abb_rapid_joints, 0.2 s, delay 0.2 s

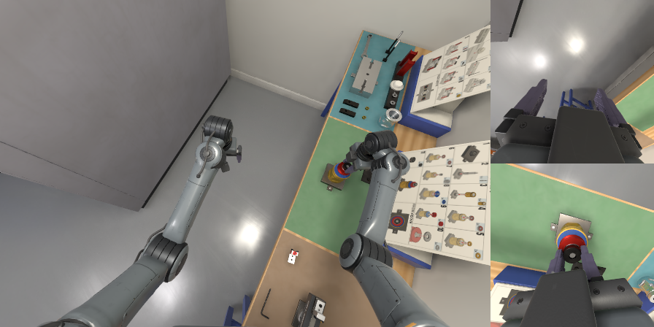R joints 21 7 27 72 -39 -96 -79, 516 -412 150, 0 0 -100, 100 1 0, 34. L joints 19 -5 -21 86 8 -106 14, 513 83 217, 0 0 -100, 0 -100 0, 94. Torso joints 682. Base. Camera 216 1 929, 36 1 -93, 2 -100 0
T_ROB_R: MoveAbsJ [21.2,6.7,26.6,72.3,-38.9,-95.7,-79.1], vmax, fine, tool0;
T_ROB_R: g_MoveTo 33.9;
T_ROB_L: MoveAbsJ [19.4,-5.2,-20.9,86.0,8.0,-106.1,13.6], vmax, fine, tool0;
T_ROB_L: g_MoveTo 94.0;
Set_torso [681.5];
Set_base [0.0,0.0,0.0];

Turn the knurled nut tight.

T_ROB_R: MoveAbsJ [18.8,6.1,21.5,75.7,-15.1,-95.7,-46.7], vmax, fine, tool0;
T_ROB_R: g_MoveTo 0.0;
Set_base [0.1,0.1,0.0];
